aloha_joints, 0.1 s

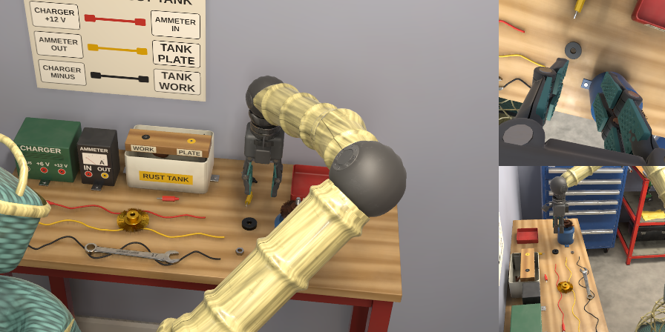R joints 147 39 30 103 -51 -68 27, 725 -300 927, 1 1 -100, 12 -99 -1, 44. Torso joints 432. Camera -654 -541 2111, 76 15 -63, 22 -98 3
[2.558, 0.672, 0.516, 1.795, -0.885, -1.183, 0.465, 0.40, 0.432]

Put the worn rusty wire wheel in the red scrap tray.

[2.637, 0.729, 0.492, 1.795, -0.882, -1.263, 0.420, 0.40, 0.433]
